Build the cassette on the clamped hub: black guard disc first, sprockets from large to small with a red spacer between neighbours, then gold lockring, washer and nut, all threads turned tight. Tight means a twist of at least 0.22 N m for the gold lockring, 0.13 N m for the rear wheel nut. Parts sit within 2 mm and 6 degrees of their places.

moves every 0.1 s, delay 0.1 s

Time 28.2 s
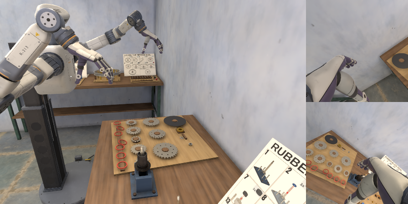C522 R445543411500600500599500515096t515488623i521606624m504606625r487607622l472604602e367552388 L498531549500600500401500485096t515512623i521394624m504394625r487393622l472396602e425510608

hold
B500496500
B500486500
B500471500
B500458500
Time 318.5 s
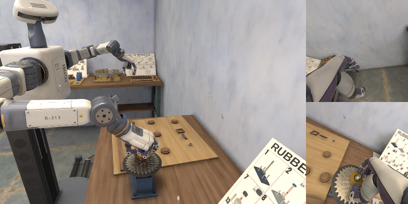C522 R490599377500598520600500499021t516522606i517571608m506545563r490542556l478541551e388543340 L457573578501600499418501442055t515488624i524418625m507418625r490460566l479461559e374539619

R500501501500544500500
R500501501500548500500e524499506 Le500500499
R500501501500552500500
R500501501500556501500
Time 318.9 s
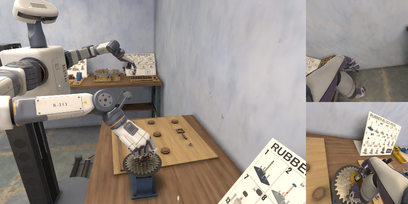C522 R490599377512598518582500443021t516522606i517571608m506545563r490543556l478542551e392543341 L457573578501600499418501442055t515488624i524418625m507418625r490460566l479461559e375539619

R501501501499559501500e555502522
R501501501499559501500
R501501501499560501500e556500532
R501501500500556501500
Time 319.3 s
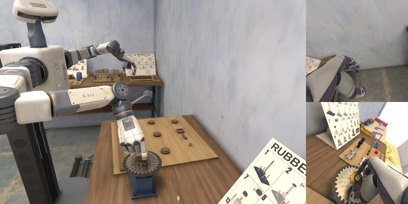C522 R490598377521598504519500402021t516522606i517570608m506545563r489543556l478542551e411544348 L457573578501600499418501442055t515488624i524418625m507418625r490460566l479461559e375539619

R501501500499538502500
hold
R501501499500504501500
hold
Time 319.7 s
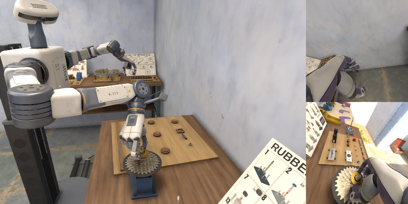C522 R490598377520598492467499406021t515522606i517571608m506545563r489543556l478542551e423545356 L457573578501600499418501442055t515488624i524418625m507418625r490460566l479461559e375540619

hold
R501501500500500500500
hold
hold
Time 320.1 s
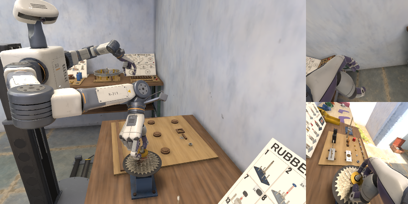C522 R490598377521597492467500406021t515522606i517571608m506545563r489543556l478542551e423545356 L457573578501600499418501442055t515488624i524418625m507418625r490460566l479461559e375540619

hold
R501501499500489502500t502503499i500496499
R501501498500475502500t500501500i500499500
R501501497500458502500t499498500i500502500
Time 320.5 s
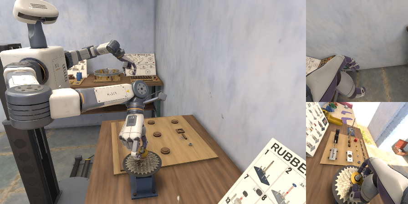C522 R490598377521597494476500403021t516522606i517571608m506545563r489543556l478542551e423545355 L457573578501600499418501442055t515488624i524418625m507418625r490460566l479461559e375540619

R501501497500446502500t498496500i500504500
R500501497500438501500t498496500
R499501498500437501500
R499500498500440500500
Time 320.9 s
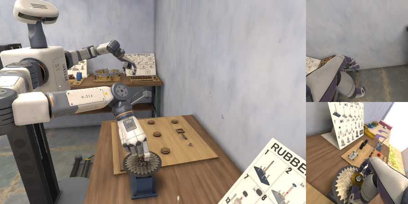C522 R490599377518598509546500411027t515518607i517574608m506545563r489543556l478542551e407544346 L457573578501600499418501442055t515488624i524418625m507418625r490460566l479461559e375540619

R500499500500444500500t501500500i500501500m500499503r500499502l500499502
R501499499500449499500m500499506r500499504l500499503
R502499499501455499500r501497505l501497504
R502499499501458500500t501500500m500500506r500499506l501499505
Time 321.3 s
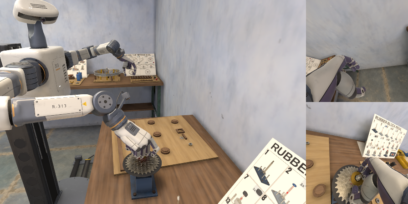C522 R490599378507598519594500466027t515518607i517575608m506544567r490541558l478541553e390543340 L457573578501600499418501442055t515488624i524418625m507418625r490460566l479461559e375540619

R502499499501459500500m500500506
R502499499501460499500r500500504l501500503
R502500500501461499500l500500502
R501500500500460500500m500500501r500500502l500500502e522499506 Le500500499
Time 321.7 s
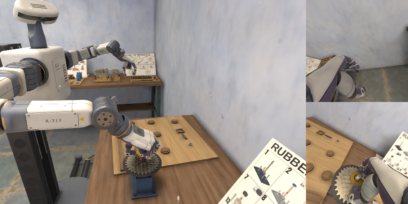C522 R490599377495598520598500520027t516518607i517576608m506544573r490540564l479539558e389543340 L457573578501600499418501442055t515488624i524418625m507418625r490460566l479461559e375540619

R501500501500455500500
R501499501500452500500r500500501
R501500502501465499500
R501499501501483499500
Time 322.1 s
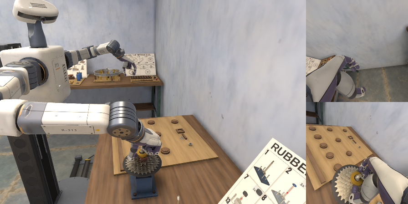C522 R490599377485598514569501572027t516518607i517576608m506544574r490540566l478539559e400544343 L457573578501600499418501442055t515488624i524418625m507418625r490460566l479461559e375540619

R499500500500496500500
hold
hold
hold
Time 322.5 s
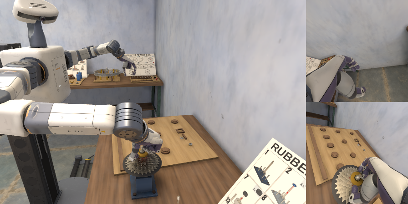C522 R490599377484598513564500577027t516518607i517576608m506544574r490540566l478539559e404545345 L457573578501600499418501442055t515488624i524418625m507418625r490460566l479461559e375540619

hold
R501500499
hold
hold
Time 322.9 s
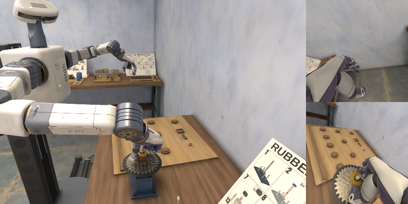C522 R490599377484598513564500577027t516518607i517576608m506544574r490540566l478539559e404545345 L457573578501600499418501442055t515488624i524418625m507418625r490460566l479461559e375540619

hold
R499501500500502500500t501505500i500495500
R498501500500505500500
R498501500500513500500i500495500
R499500500500518500500t500498500i500499500
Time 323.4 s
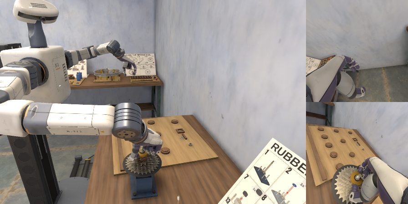C522 R490599377485598514567500574022t516521607i517572608m506544574r490540566l478539559e403545344 L457573578501600499418501442055t515488624i524418625m507418625r490460566l479461559e375540619

R499500500500515500500t500504499i501494498m500500499r500500499l501500499
R499500499500508500500t501510497i502489495m500500497r500500497l501500497
R500501499500504500500t501515495i503485493
R500501499500505500500t501513496m500500497r500500497
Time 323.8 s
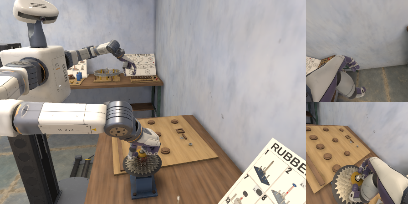C522 R490599378487598516579500561020t516522606i517571607m506544572r490540564l479539557e398544342 L457573578501600499418501442055t515488624i524418625m507418625r490460566l479461559e375540619

R500501499500511500500t501515495i502484493m500500497r500500497l501500498
R500501499500519500500m500500497l501501498
R499501499500523500500m500500497r500500497l500501498
R499501499500525499500i503484494m500500497r500500497l500500498
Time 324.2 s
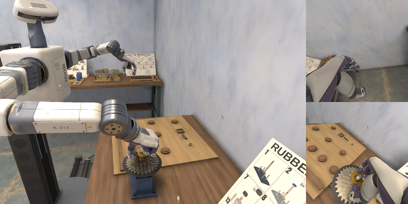C522 R490599378490598518589501546020t517523606i517571607m506544568r490540561l479540555e395544341 L457573578501600499418501442055t515488624i524418625m507418625r490460566l479461559e375540619

R499501499501525499500
R499501499501525500500m500500497r500501497l500501498
R499501499500525500500
R500501499500525500500
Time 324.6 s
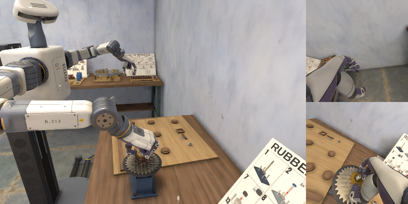C522 R490599378497598521599500513020t516523607i518571608m506544565r490540558l479541552e389543340 L457573578501600499418501442055t515488624i524418625m507418625r490460566l479461559e375540619

R499501499500524500500t502515495i502484493m500501498r500501499l500501499
R499501499500525500500
R499501499500525500500
R499501499500525500500r499502499
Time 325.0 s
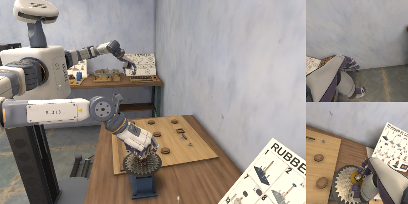C522 R490599377505598520598499480020t517523607i518571608m506545563r490541557l478542551e387543340 L457573578501600499418501442055t515488624i524418625m507418625r490460566l479461559e375540619

R499501499500525500500
R499501499500525500500
R499501500501525500500
R499501500501524500500
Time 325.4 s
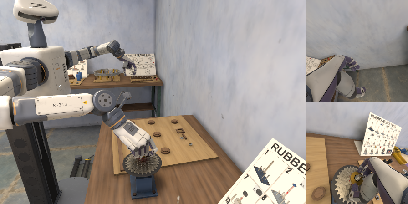C522 R490599377511598517585499448020t518522607i517570608m506545563r490543556l478542551e390543340 L457573578501600499418501442055t515488624i524418625m507418625r490460566l479461559e375540619

R499501500500525500500
R499501500500525501500
R500501500500525501500
R500501500500524500500
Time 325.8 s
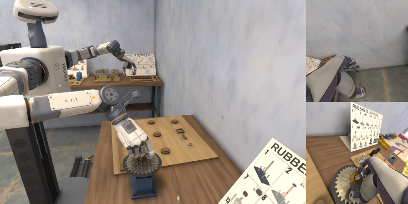C522 R490599377516598513563500422020t518522607i517570608m506545563r490543556l478542551e397544342 L457573578501600499418501442055t515488624i524418625m507418625r490460566l479461559e375540619

R499501500500524500500
R499501500500525500500
R499501500500525500500e526490511
R499501500500524501500
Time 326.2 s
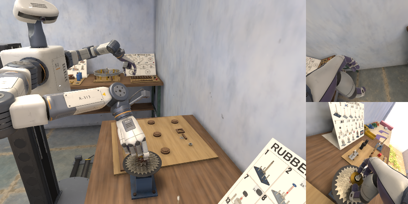C522 R490599377520598507534500406020t515522607i518570608m506545563r490543556l478542551e405546345 L457573578501600499418501442055t515488624i524418625m507418625r490460566l479461559e375540619

R499501499500519501500
R500500500500495500500
hold
hold
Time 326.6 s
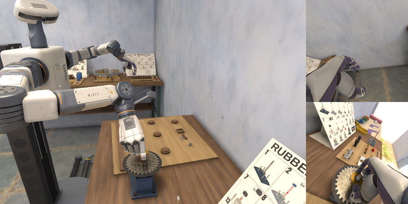C522 R490599377520598505524500403020t516522607i517570608m506545563r490543556l478542551e411543348 L457573578501600499418500442055t515488624i524418625m507418625r490460566l479461559e375540619

hold
hold
R500500501500506500500
R500501501500512500500
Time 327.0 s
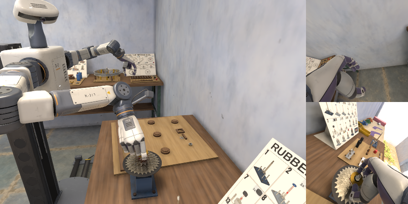C522 R490599377520598505526500403020t516522607i517570608m506545563r490543556l478542551e409543347 L457573578501600499418501442055t515488624i524418625m507418625r490460566l479461559e375540619

R500501501500516500500
R499502501500516500500
R499502500500511500500t506515495
hold
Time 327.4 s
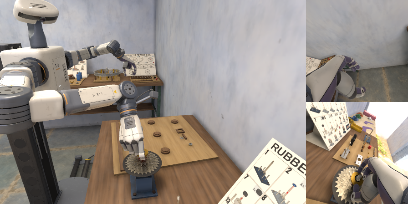C522 R490599377522598501507500400020t513523607i518570608m506545563r490543556l478542551e414544349 L457573578501600499418501442055t515488624i524418625m507418625r490460566l479461559e375540619

hold
R500500500500500500500
Rt507515495
hold
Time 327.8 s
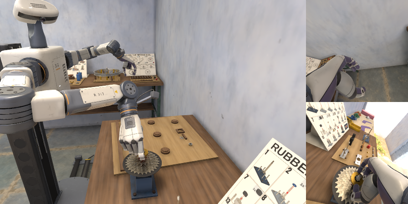C522 R490599377522598501506500400020t513523607i518570608m506545563r490543556l478542551e415544350 L457573578501600499418501442055t515488624i524418625m507418625r490460566l479461559e375540619

hold
Rt506513496i501487494
R499501500t503506499i500494498
R499501500500502501500t500499500i500501500
R499502500t500497500i500503500
Rt499495500i500505500
Rt499494500i499506499m500499504r500499504l501498502
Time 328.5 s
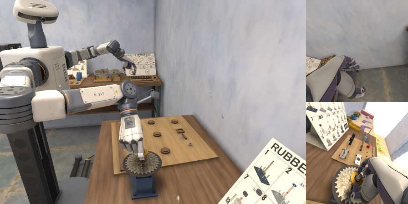C522 R490599377521598501505500400022t514522607i518572608m506545563r490543556l478542551e415544350 L457573578501600499418501442055t515488624i524418625m507418625r490460566l479461559e375540619

R500500500t501497500i498504499m500499506l500499503
Rt502499500r500498507l501498506
Rt503500500i499500500m500500506r500500504l500500504
Rm500500506r500501503l500499502
